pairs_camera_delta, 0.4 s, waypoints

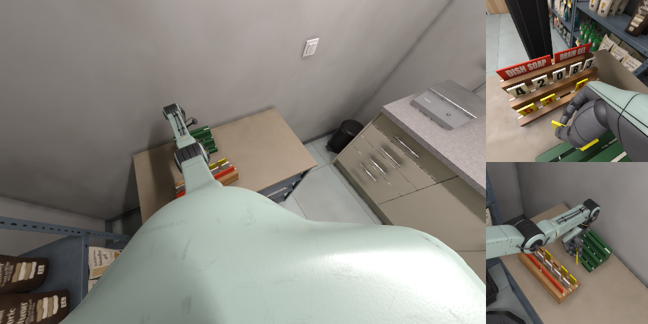R -236 -57 931, 49 23 84, -29 95 -10, 0, tips 24 36 149, 27 56 144, 7 43 87, -12 40 81. Camera 889, 0 -49 -87

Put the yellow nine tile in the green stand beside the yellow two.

position x=-1 y=-11 z=+6 rotation rx=+0.8 ry=-7.5 rz=-15.9 thumb thumb_x=+1 thumb_y=+3 thumb_z=-1 index index_x=+0 index_y=-1 index_z=+0 middle middle_x=+0 middle_y=+0 middle_z=+0 ring ring_x=+0 ring_y=+0 ring_z=+0
